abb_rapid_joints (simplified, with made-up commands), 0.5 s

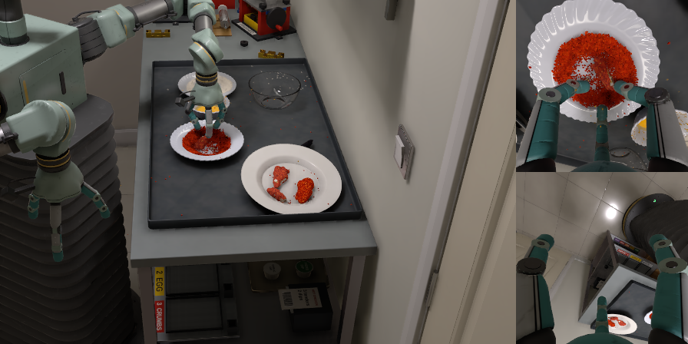R joints 114 61 -94 113 -117 127 68, 416 -320 229, 0 0 -100, -50 86 0, 142, tips 0 -82 147, 71 41 147, -71 41 147. L joints 111 75 -119 132 -121 96 -146, 340 352 64, 0 0 -100, -99 -12 0, 42, tips 0 29 146, 25 -15 146, -25 -14 146. Torso joints 376. Base. Camera 1189 -1067 1108, -35 73 -59, 89 46 3
T_ROB_R: MoveAbsJ [114.1,60.7,-93.5,112.5,-117.1,126.7,68.0], v10, fine, tool0;
T_ROB_R: g_MoveTo 142.1;
T_ROB_R: Set_thumb [0.0,-82.1,146.6];
T_ROB_R: Set_index [70.7,40.8,146.7];
T_ROB_R: Set_middle [-70.7,40.8,146.7];
T_ROB_L: MoveAbsJ [111.2,74.8,-118.9,132.4,-121.0,95.8,-145.9], v10, fine, tool0;
T_ROB_L: g_MoveTo 42.0;
T_ROB_L: Set_thumb [0.0,28.9,146.3];
T_ROB_L: Set_index [25.2,-14.6,146.4];
T_ROB_L: Set_middle [-25.2,-14.4,146.2];
Set_torso [376.1];
Set_base [0.0,0.0,0.0];

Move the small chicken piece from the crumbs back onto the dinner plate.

T_ROB_R: Set_thumb [0.0,-82.6,146.6];
T_ROB_L: MoveAbsJ [112.7,75.4,-118.4,131.7,-120.2,97.8,-148.1], v30, fine, tool0;
T_ROB_L: g_MoveTo 41.9;
T_ROB_L: Set_thumb [0.0,29.1,146.4];
T_ROB_L: Set_index [25.7,-14.8,146.5];
T_ROB_L: Set_middle [-25.9,-14.9,146.1];
Set_base [0.0,-0.2,0.0];
